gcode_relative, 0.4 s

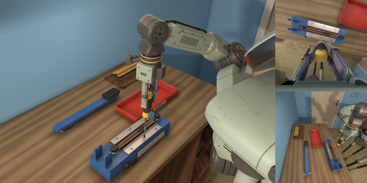R 511 109 243, 0 0 -100, 51 -86 0, 31. Base. Camera -90 548 793, 68 -45 -57, -53 -85 4

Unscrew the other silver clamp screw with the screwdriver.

G91 G1 X0.5 Y0.1 Z0.1 A-0.2 B-0.1 C26.5 S21.8
